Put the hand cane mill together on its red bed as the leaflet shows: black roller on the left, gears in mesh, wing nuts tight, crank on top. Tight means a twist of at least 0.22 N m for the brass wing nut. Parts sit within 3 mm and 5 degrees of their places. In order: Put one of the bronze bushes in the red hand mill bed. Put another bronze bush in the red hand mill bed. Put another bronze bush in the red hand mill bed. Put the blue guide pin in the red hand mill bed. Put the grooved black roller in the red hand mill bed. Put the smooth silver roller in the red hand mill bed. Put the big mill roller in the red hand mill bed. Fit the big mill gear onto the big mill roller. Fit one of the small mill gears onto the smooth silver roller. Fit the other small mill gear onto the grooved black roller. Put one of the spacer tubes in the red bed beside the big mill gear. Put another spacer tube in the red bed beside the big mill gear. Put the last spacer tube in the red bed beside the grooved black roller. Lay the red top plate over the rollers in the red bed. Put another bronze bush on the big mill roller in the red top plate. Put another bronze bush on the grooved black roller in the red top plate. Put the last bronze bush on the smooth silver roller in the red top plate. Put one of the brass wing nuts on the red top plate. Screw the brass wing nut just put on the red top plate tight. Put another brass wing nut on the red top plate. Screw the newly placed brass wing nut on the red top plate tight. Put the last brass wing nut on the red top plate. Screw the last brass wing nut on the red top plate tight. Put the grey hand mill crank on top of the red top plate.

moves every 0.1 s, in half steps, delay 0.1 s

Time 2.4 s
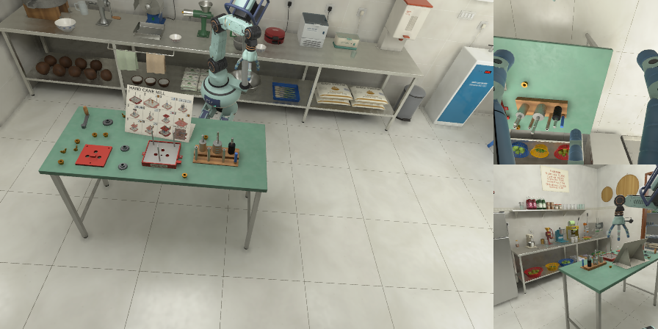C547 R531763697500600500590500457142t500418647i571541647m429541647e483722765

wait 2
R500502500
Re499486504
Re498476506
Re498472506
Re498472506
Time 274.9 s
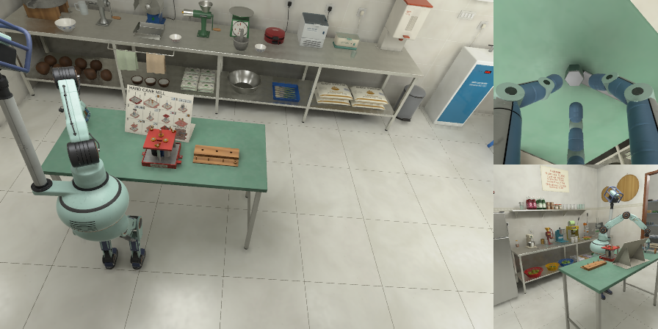C547 R276845641500600500489500599036t500474647i523513647m478513647e308728582

R499536492513492502500t500506500i495497500m504497500
R498538493513494502500
R500532497510498503500t500506500i495497500m504497500
Rt500506500i495497500m505497500
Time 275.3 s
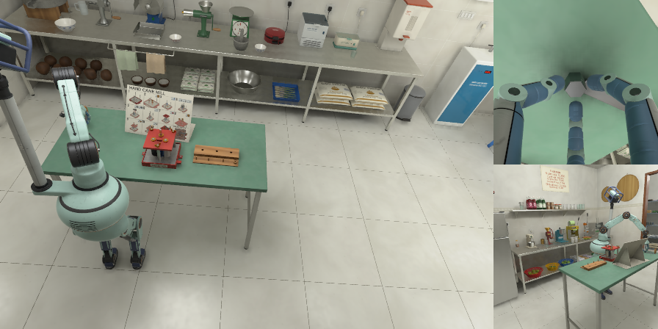C547 R276851640499600508485492598029t500478647i520511647m480511647e307729582

R500504500t500506500i495497500m505498500
Rt500501500i495497500m505497500
Rt500503498i496498498m503498498
Rt500512493i485492491m514491491
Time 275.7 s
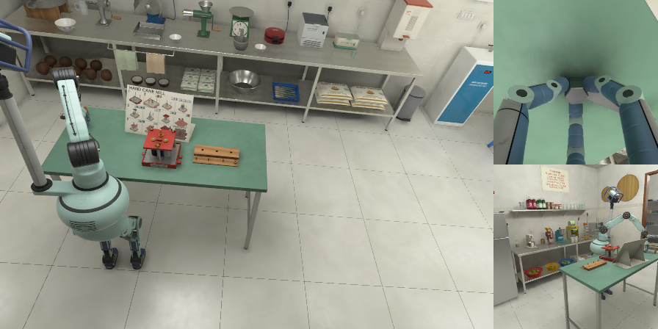C547 R276853640498599510485490598021t500482648i516509648m483509648e307729582

Rt500521488i476486483m524486483
Rt500524487i472484479m528484480
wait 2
R500492500
R500484500
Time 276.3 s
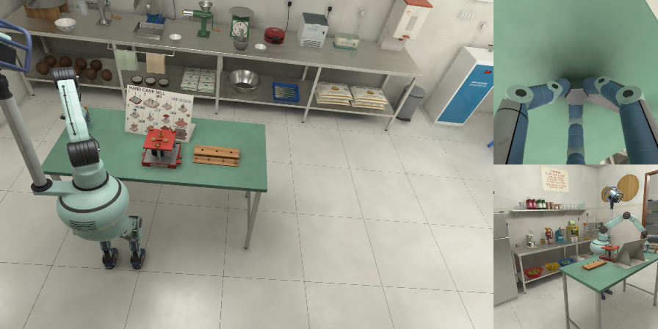C547 R276854640498599510485490598018t500484646i514509646m485509646e307729582

R503470500501502498500
R508456499501506498500
R519448494500510500500
R533444489500512500500
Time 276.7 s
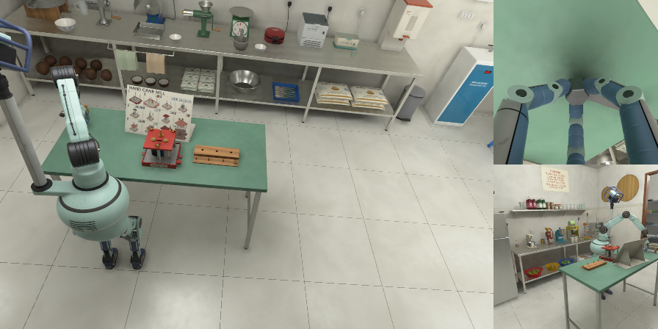C547 R277848640499599510487490599018t500485646i514509646m485509646e308726580

R546446484502516501500
R559446481502518501500
R568448478501518498500
R574448477503520500500
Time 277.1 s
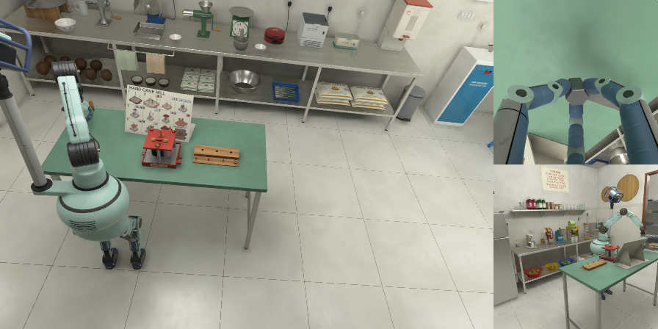C547 R287836637499599510498490599018t500485646i514509646m485509646e315715573

R575446476503520500500
R575446476504520498500t500521489i473482480m528483480
R575448476504520498500
R575448476503520500500
